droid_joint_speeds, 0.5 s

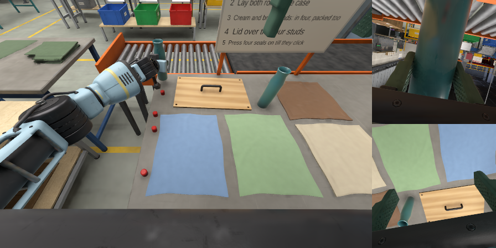R joints 153 36 -78 99 -54 115 -106, 398 -169 419, 0 0 -100, 0 100 0, 110. L joints 103 12 -78 45 20 -28 58, 857 129 124, 93 -13 -35, 15 99 1, 53. Torso joints 382. Base. Head 0 53. Camera 198 0 476, 60 0 -80, 0 -100 0

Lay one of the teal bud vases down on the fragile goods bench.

[0.00, 0.00, 0.00, 0.00, 0.00, 0.00, 0.00, 0.00, 0.24, 0.37, -0.16, 0.86, 0.54, -0.55, -0.40, 0.56, 0.000, 0.000, 0.000, 0.000, 0.00, 0.00]
